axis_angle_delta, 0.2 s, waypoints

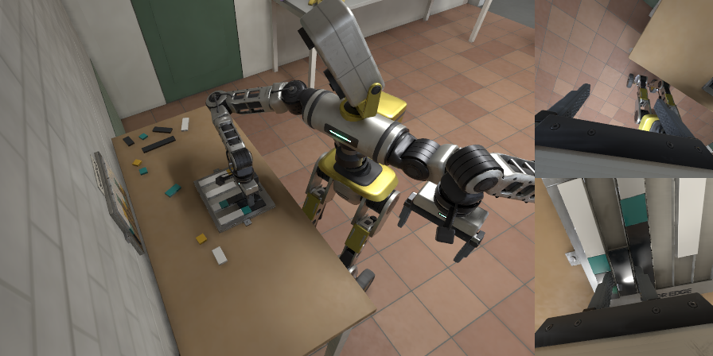R 319 -220 32, -1 0 -100, -30 -95 0, 38. L 301 349 377, 0 0 -100, 0 -100 0, 110. Base. Camera 757 368 975, -44 -48 -75, -69 72 -5

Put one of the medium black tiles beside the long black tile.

right position: 0.0 0.0 0.1; gripper: 4.4
